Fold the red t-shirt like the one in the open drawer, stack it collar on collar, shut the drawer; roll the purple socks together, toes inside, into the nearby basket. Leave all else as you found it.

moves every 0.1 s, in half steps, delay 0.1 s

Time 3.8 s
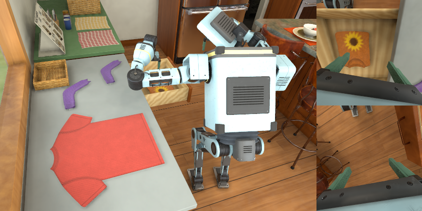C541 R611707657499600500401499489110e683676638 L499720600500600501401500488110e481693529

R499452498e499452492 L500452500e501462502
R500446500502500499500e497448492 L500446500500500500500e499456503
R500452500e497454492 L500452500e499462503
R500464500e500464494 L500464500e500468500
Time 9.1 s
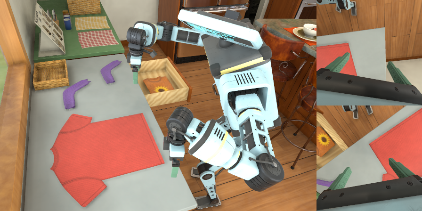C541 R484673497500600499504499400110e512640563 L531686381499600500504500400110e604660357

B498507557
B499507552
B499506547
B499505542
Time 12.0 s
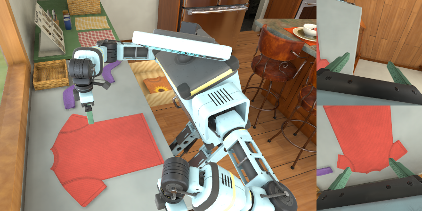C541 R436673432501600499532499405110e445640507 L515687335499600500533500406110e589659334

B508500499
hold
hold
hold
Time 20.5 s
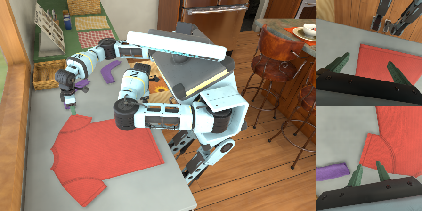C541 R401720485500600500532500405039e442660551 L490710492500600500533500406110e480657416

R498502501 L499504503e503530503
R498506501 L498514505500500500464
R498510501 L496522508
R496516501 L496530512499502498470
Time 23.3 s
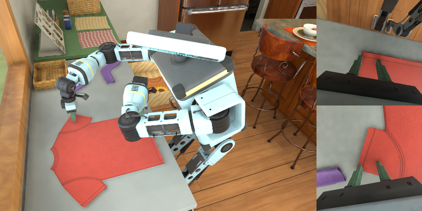C541 R398733486500600500533500406039e442666549 L488732497501600499532499405040e484676420

R500506500 L501504502
R500506500 L501504502
R500506500 L500506500
R500506500 L500506500
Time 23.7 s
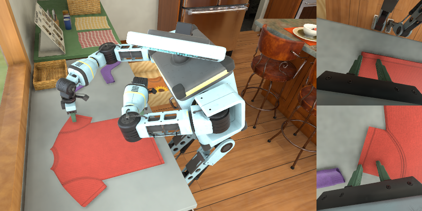C541 R398734486500600500533500406039e442666549 L488733497500600499532499405040e484676420

R500508500 L500506500
L500506500
L500506500
L500506500
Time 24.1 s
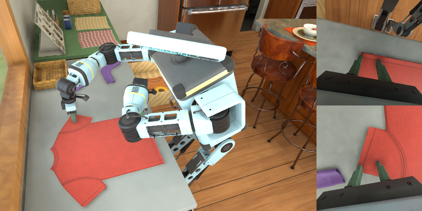C541 R398734486500600500533500406039e442666549 L488734497500600499532499405040e485677420

R500506500
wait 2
R500506500500500500495 L500506500502500499494
R499506498 L501506497
R501506496500500500494 L502506495500500500490
R502506495 L502506493500500500500
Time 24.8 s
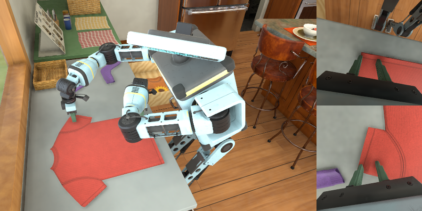C541 R398734486500600500533500406030e442666549 L488734497500600500532500405039e485677420

R502506495502500499495 L502506493500500500490
R502506495 L501506491
R502506495500500500495 L501504491500500500490
R502506495 L502506493500500500490
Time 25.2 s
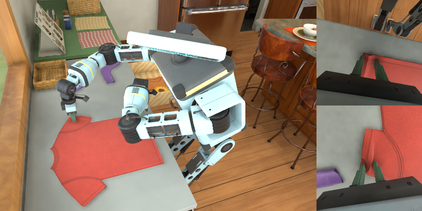C541 R399734485500600500533500406019e442666548 L489734495500600500532500405025e485677419

R502506495500500500495 L500506494500500500490
R502506495 L500506494
R502506495499500498496 L500506494502500499495
R502506493 L502506493
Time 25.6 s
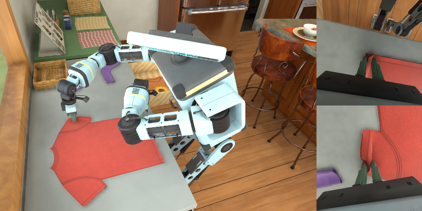C541 R399734484499600500533500406010e442666547 L489734494500600500532500405011e484677417

R502506493500500500497 L502506493500500500496
R502506493 L502506493
R502506495500500500495 L502506493
hold
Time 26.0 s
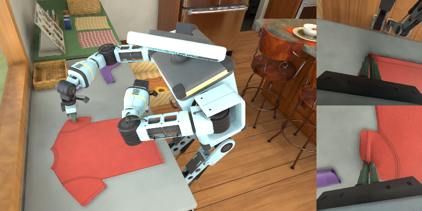C541 R399734482499600500533500406004e442667547 L490734493500600500532500405005e484677416

R503508497
hold
R501506497
hold
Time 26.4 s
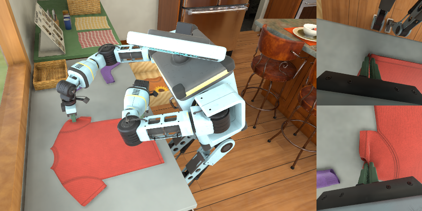C541 R400734482499600500533500406003e442667546 L490734493500600500532500405005e484677416

hold
hold
hold
R502508499
hold
hold
R502506499
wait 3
R500508500
hold
L499508496
R502506499
L499506496
hold
R500508500
hold
R500506500
hold
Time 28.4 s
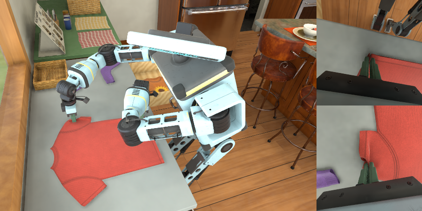C541 R400734482499600500533500406003e442667546 L490734493500600501532500405005e485677416

hold
hold
hold
hold
R500508500
hold
hold
R500506500
hold
hold
hold
R500508500
hold
hold
R500506500
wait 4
R500508500
hold
hold
R500506500
hold
hold
hold
R500508500
hold
hold
R500506500
hold
hold
R502502499 L501506496498498501500
R501496497502502499500 L501504496
R502488493 L501500496500498500500
R503480490 L501498496503500501500
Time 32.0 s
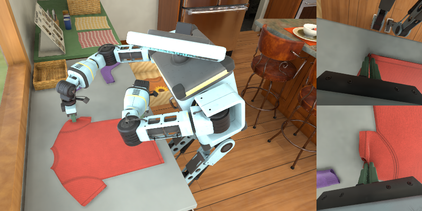C541 R400733481500600501532501405003e442666546 L490734492500600500533500406005e484677416

R504474488503500501500 L501494496504500501500
R504470486503500503500 L501490496504500501500
R504466482504500505500 L502488493507500502500
R507464478504500505500 L502486493508500504500
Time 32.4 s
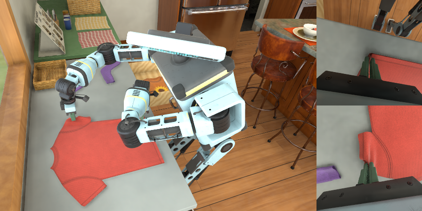C541 R401726478497600503532503405003e441663544 L490732491499600504533504406005e484677412

R508462474504500507500 L504486492508500504500
R509464471504500507500 L503486490510500503500
R511466469504498507500 L502488489510500503500
R510468467506498506500 L503488490511500502500
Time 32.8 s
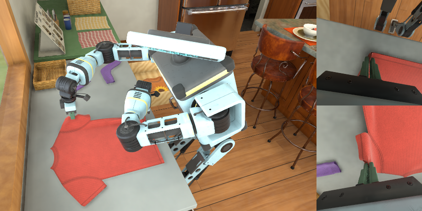C541 R403718472492600506532508406003e440659539 L491729489496599511533512406005e485677407

R510472467507500508500 L505488490511500502500
R511474465507500508500 L504490488512500504500
R512476462505498509500 L504490488512500504500
R512476462506498511500 L504492488512500504500
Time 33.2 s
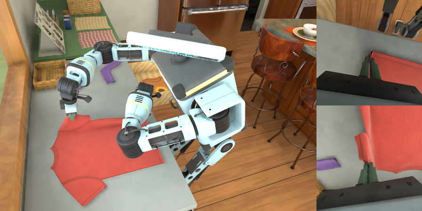C541 R406712464486598510532514406003e439655532 L492727487493598520532521408005e486678400

R514480459508500510500 L504492488514500504500
R514486459507500508500 L504492488514500504500
R513488458508498510500 L506494485514500504500e511502463
R513490458508498510500 L504494486515500506500
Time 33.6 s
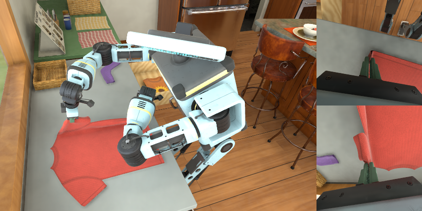C541 R409708455479596516532522408003e440653522 L493725484490595530531532411005e488679391

R513496458508498510500 L504496486515500506500
R513502458508498510500 L506500487514500504500
R514506459508498510500 L504502488512500504500
R514508459505498509500 L504502486514500504500
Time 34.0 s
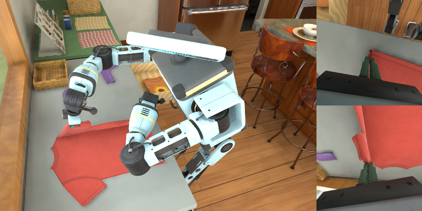C541 R412708446471594521531530410003e442652511 L494724481486591540530542414005e492682383

R514512459505498509500 L506504485514500504500
R514516459508496510500 L506506487512500504500
R512518462508496510500 L504506488512500504500
R513520464505498509500 L502504489512500504500
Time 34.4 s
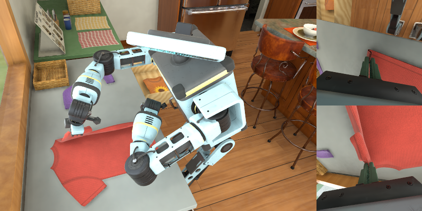C541 R415712437464590525531536412003e445653500 L495725478483586549528552419005e498686375

R512522466504498507500 L503506490512500504500
R510526467506498506500 L505506490512500504500
R511528469506498506500 L505506490511500502500
R511528471504496507500 L503508490510500503500
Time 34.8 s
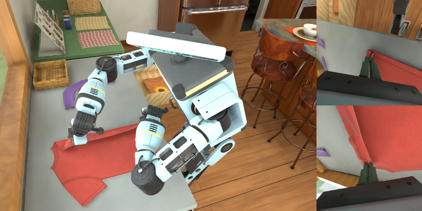C541 R417717430460587528530542414003e450657490 L496727476481580556526559424005e504689368

R510530473504496507500 L504508492508500504500
R507532477504498507500 L504508492508500504500
R506530481 L502508493507500502500e519502481
R505526484501498504500 L501508496506500500500
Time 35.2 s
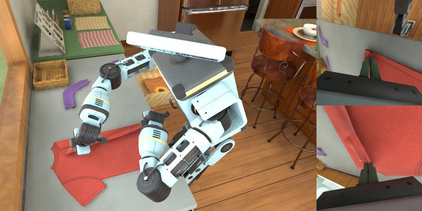C541 R420724424456584530529545416003e456661483 L496728474479577561525564428005e509691364

R502522489501498504500 L501506497504500501500
R503520490 L501506497503500501500
R502514493503500501500 L501504497
R502510495
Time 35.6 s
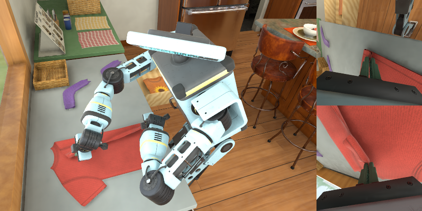C541 R420728422454583531529547416003e459664479 L496730473478575562525566429005e511691362

R501506497 L500502500502500499500
hold
hold
hold
R498496507500500500516 L499494504500500500515
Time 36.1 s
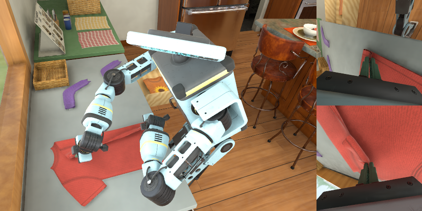C541 R420729422454583531529547417003e459664479 L496730473479575563525567430005e512692362

R496494514500500500531 L497490510500500500530
R493492517 L496488512
R494492515500500500523 L496490512500500500522
R496492512 L495490510
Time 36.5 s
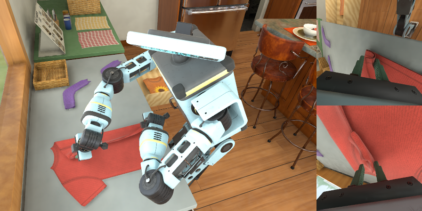C541 R419727425454583531529547417041e456663482 L496728475479575563525567430041e509691364

R497494510 L496492508
L498496505
R501498502 L501498502
R502494495497500499500 L502496495496500499500
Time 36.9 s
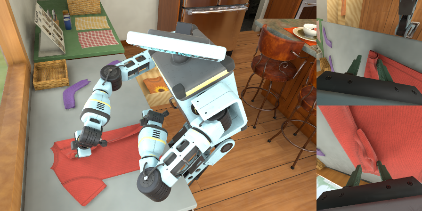C541 R419726426454583531529547417045e455662484 L495727477479575563525567430045e508691365

R504488488496500499500 L502494489491500499500
R506482481496500499500 L503490484486500496500
R509474476493500498500 L503486478481500494500e471462508
R511466475490500497500 L502480470477500493500e467450507
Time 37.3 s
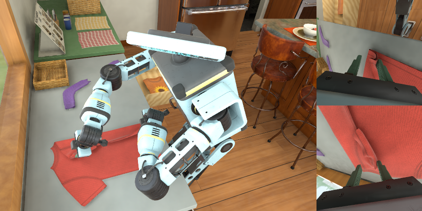C541 R420723423454584528529544415045e456660483 L496725474480580557526560424045e504686366

R512462479488500496500 L500476464474500492500e467446507
R511462488488500496500 L500472458471500491500e468440507
R508462497488500496500 L497466454469500489497
R510462503489500493500 L489460449466500488500
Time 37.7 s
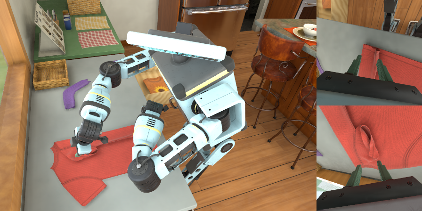C541 R422715420457588521530536412045e453655486 L496719465485591539530542414045e497673368

R513464506490500491500 L483456443466500486500
R514464510490500491500 L475452439466500488500
R515466514490500489500 L472454436469500489497
R517464519491502486500 L476460434478500491500
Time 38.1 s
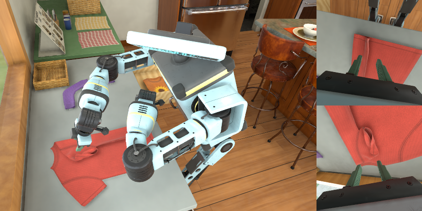C541 R425707421463592513533527409045e449651493 L492709453494599516532517407040e494658367

R520464523491502486497 L478466436485500494500
R522466526492502484500 L481470432490500497500
R522468533492502484500 L484474429491500499500
R522468541492504482500 L486476427493500498500
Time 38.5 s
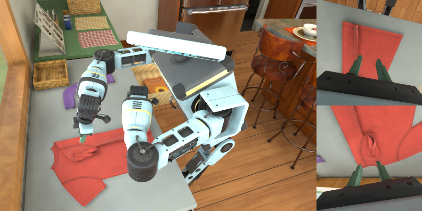C541 R430699427474596507534517407042e445648502 L488701438498600505533506406040e501652358

R524470545494504481500 L489476424493500498500
R524470551495502480500 L490480421495500498500e555478450
R524472553495502479500 L493484422e557484455
R522476552495504480500e488496559 L493488430497500499500
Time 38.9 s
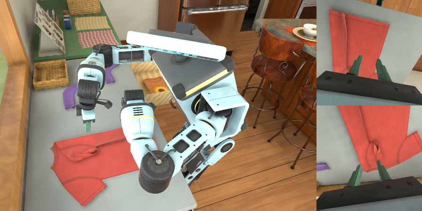C541 R435692437488599503534507406042e441648515 L485696421499600501533502405040e513648346

R518482547497502484500e492484551 L497492442
R513484538498502488500e495486542 L497496454
R509492527499502490500e497496528 L500500468
R503496514e498500513 L499500484
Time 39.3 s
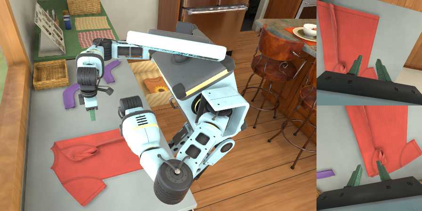C541 R438688447498600500532500405042e440646524 L485695409500600501533501405040e521648341

hold
hold
R500500500 L500500500
L499500498
R495502498500504500500 L497500492
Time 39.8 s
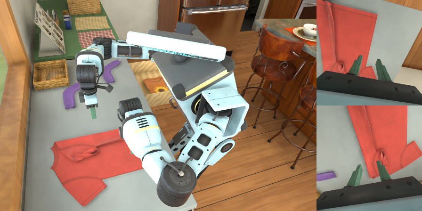C541 R439687448500600500532500405042e439646525 L484695408500600500533501405040e522648341

R488504496500512500497 L492502484
R483506493500518500500 L487502473
R476510491500524500500 L482504466
R473518490500530500500 L480504460
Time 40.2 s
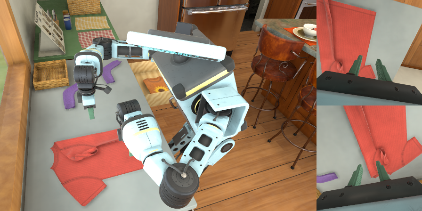C541 R436688447500600500522500403039e440646523 L482695403500600500533501405040e525649339

R473524488500532500500 L479504456
R473530488500532500500 L479504456498500501500
R473536488500534500497 L479504456
R475542488501534502500 L479502456
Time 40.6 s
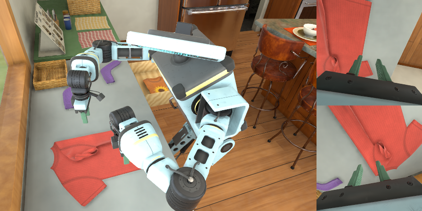C541 R429694444501600500498500400038e440649520 L478696394500600500533500405040e529650337

R479546488501532502500 L479502456
R481548487500532500500 L477504457
R483552489500534500500 L477504457
R485554488499532503500 L480504458
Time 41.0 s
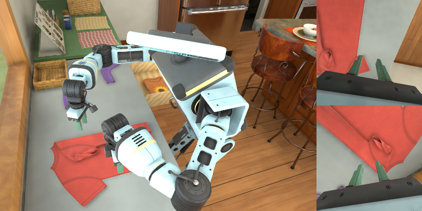C541 R425705441501600501472501404036e440655517 L473697384500600500533500405040e532651335

R488556489498532501500 L483504462
R490558489500532500500 L486502471
R494562487500530500500 L489500480
R497562484501528502500
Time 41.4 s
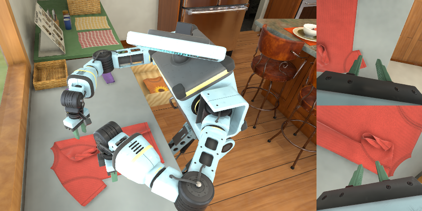C541 R422717439501600500449501414036e442661513 L469697377500600500532500405040e533651335

R499562484501524502500 L499500496
R500552487498518501500 L500500500
R501536489498512501500
R509520484500506500500
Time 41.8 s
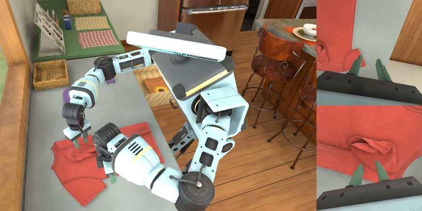C541 R422730436501600500436500423036e444667509 L469697376499600500533500405040e533651335

R516510478
R519506476
R519504476
R519504476
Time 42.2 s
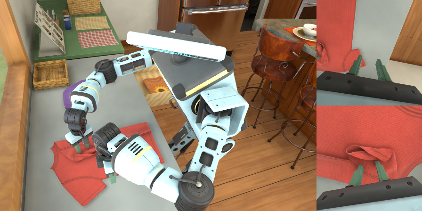C541 R425732431501600500434501424036e445668505 L469697376499600500533500405040e533651335

R519502476500500500497
R519500476
R521498476500500500490
R519500476
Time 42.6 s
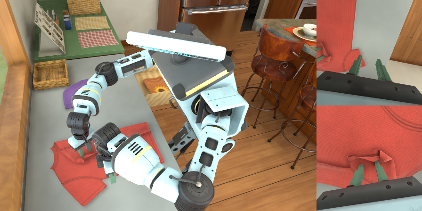C541 R430732426501600500434501425027e447669500 L469697376499600500533500405040e533651335

R519500476500500500510
R519500476
R519500475
R519500475
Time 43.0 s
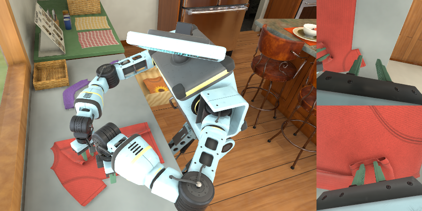C541 R434732420501600500434501425025e450669495 L469697376499600500533500405040e533651335

R519500476
R519500476
R519498476
R519486483
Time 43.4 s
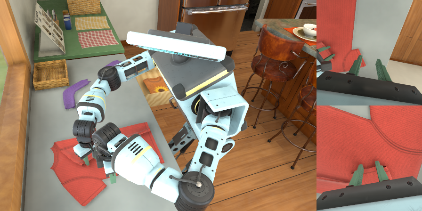C541 R439732415501600500434501425035e452669490 L469697376499600500533500405040e533651335

R518470490
R518448502
R518430517500500500505
R522426545
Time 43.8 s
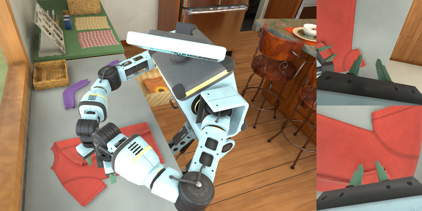C541 R443724414501600500434501425035e450663492 L469697376499600500533500405040e533651335

R528432571500500500500
R526442582
R522454577
R519470557
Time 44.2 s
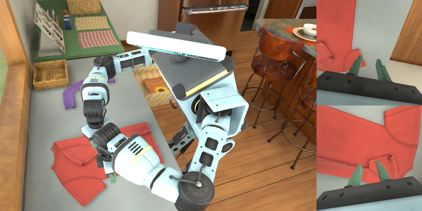C541 R448710429500600500434500424040e443658509 L469697376499600500533500405040e533651335

R514484535
R508494518
hold
hold
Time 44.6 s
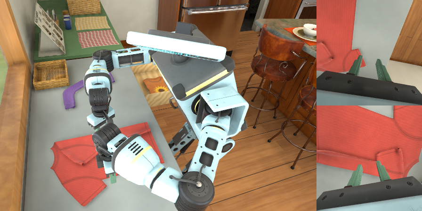C541 R451706436500600500434500424040e441657513 L469697376499600500533500405040e533651335

hold
R508502510500502500500
R518502521500504500500
R529504535500508500500
